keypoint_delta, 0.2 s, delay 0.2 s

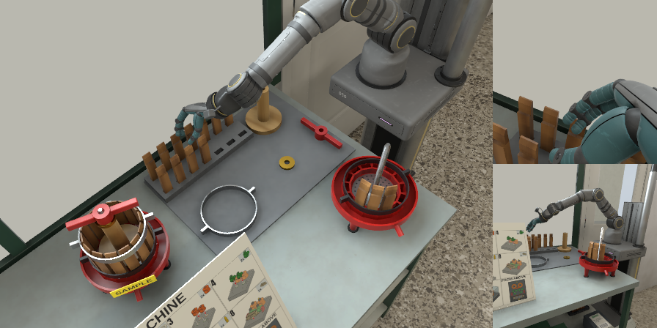R -204 855 728, -42 82 -40, -69 0 73, 27, tips 13 19 105, 20 60 106, 5 59 106. Base. Camera 1024, -5 80 59, 100 6 0

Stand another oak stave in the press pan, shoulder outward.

R499523500504500498497500504t500499500i500500500m500500500 B500500500
